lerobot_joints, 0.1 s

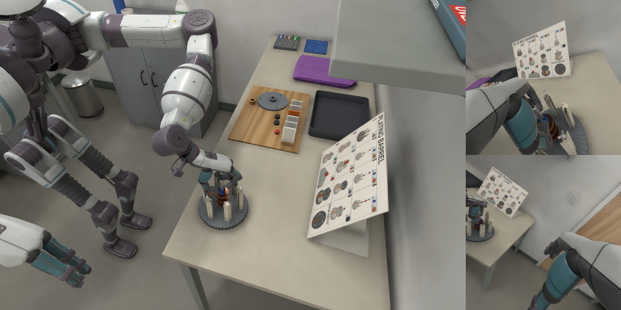R joints 26 66 36 129 72 -98 23, 516 -496 339, 0 0 -100, 100 0 0, 119, tips 21 -14 152, 30 130 154, 6 130 155. L joints 119 15 -107 103 50 -89 129, 730 -98 117, 13 -11 -99, -85 -53 -6, 13, tips 25 -34 133, 26 -82 135, 9 -53 87. Torso joints 444. Base. Camera 915 -585 844, -20 65 -73, 96 27 -2
{"right_j1.pos": 26.0, "right_j2.pos": 65.9, "right_j3.pos": 35.6, "right_j4.pos": 128.8, "right_j5.pos": 72.4, "right_j6.pos": -98.2, "right_j7.pos": 22.9, "right_grip.pos": 100, "right_thumb_x.pos": 21.3, "right_thumb_y.pos": -13.6, "right_thumb_z.pos": 151.9, "right_index_x.pos": 30.0, "right_index_y.pos": 129.6, "right_index_z.pos": 153.6, "right_middle_x.pos": 5.7, "right_middle_y.pos": 130.3, "right_middle_z.pos": 154.5, "left_j1.pos": 119.2, "left_j2.pos": 15.1, "left_j3.pos": -107.4, "left_j4.pos": 103.4, "left_j5.pos": 49.8, "left_j6.pos": -89.1, "left_j7.pos": 129.1, "left_grip.pos": 11, "left_thumb_x.pos": 24.7, "left_thumb_y.pos": -34.1, "left_thumb_z.pos": 133.2, "left_index_x.pos": 25.8, "left_index_y.pos": -81.9, "left_index_z.pos": 134.9, "left_middle_x.pos": 8.9, "left_middle_y.pos": -53.4, "left_middle_z.pos": 86.8, "t1.pos": 444.1, "forward.pos": 0.0, "left.pos": 0.0, "turn_left.pos": 0.0}

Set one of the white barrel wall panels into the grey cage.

{"right_j1.pos": 26.0, "right_j2.pos": 65.9, "right_j3.pos": 35.8, "right_j4.pos": 128.8, "right_j5.pos": 72.5, "right_j6.pos": -98.3, "right_j7.pos": 22.9, "right_grip.pos": 100, "right_thumb_x.pos": 21.2, "right_thumb_y.pos": -13.5, "right_thumb_z.pos": 151.9, "right_index_x.pos": 30.0, "right_index_y.pos": 129.5, "right_index_z.pos": 153.6, "right_middle_x.pos": 5.7, "right_middle_y.pos": 130.2, "right_middle_z.pos": 154.5, "left_j1.pos": 122.8, "left_j2.pos": 15.8, "left_j3.pos": -105.4, "left_j4.pos": 104.6, "left_j5.pos": 53.6, "left_j6.pos": -90.6, "left_j7.pos": 127.5, "left_grip.pos": 11, "left_thumb_x.pos": 24.5, "left_thumb_y.pos": -33.9, "left_thumb_z.pos": 133.2, "left_index_x.pos": 25.7, "left_index_y.pos": -82.2, "left_index_z.pos": 135.0, "left_middle_x.pos": 8.9, "left_middle_y.pos": -54.4, "left_middle_z.pos": 91.4, "t1.pos": 443.3, "forward.pos": 0.0, "left.pos": 0.0, "turn_left.pos": 0.0}
